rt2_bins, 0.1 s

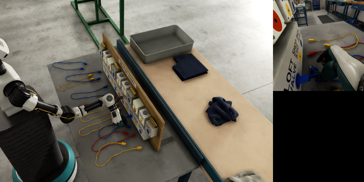R 543 -529 42, 46 -45 -77, -69 -72 1, 16, tips 10 25 124, 15 68 126, 6 44 74, -9 40 66, -21 40 59. Base. Camera -146 -1343 1506, 47 50 -72, 75 -66 4

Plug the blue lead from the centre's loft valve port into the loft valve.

0 128 128 121 128 129 129 212 129 128 128 128 128 128 128 128 128 128 128 128 128 128 128 128 128 128
